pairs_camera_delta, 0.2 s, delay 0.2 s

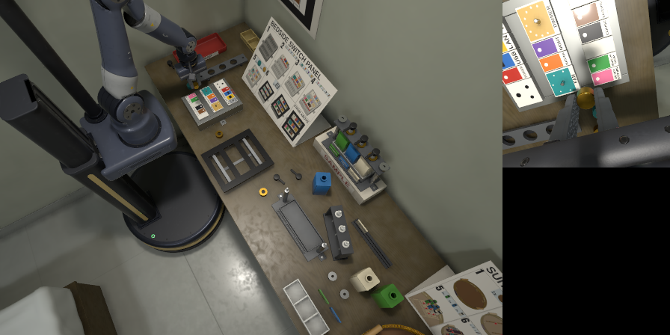R -229 -343 1265, 1 41 91, -86 47 -19, 22. Base. Camera 1122, -3 -41 -91

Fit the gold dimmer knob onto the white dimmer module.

position x=+71 y=+60 z=-20 rotation rx=-0.4 ry=+0.4 rz=-0.2 grip=-22
